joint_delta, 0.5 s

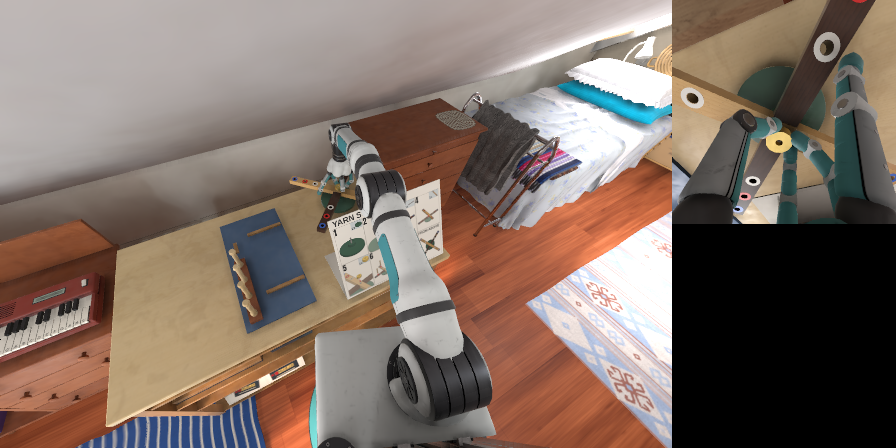R joints -8 72 36 0 71 149, 803 100 87, 1 0 -100, -78 -63 0, 20, tips 0 -18 145, 94 -31 144, 11 10 143, -4 20 145, -91 -30 144. Torso joints 689. Base. Camera 22 179 828, 61 -5 -79, -8 -100 0

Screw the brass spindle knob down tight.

R498500500506505515489t500499500i501500500m501500500r500501500l500500500 B500500500
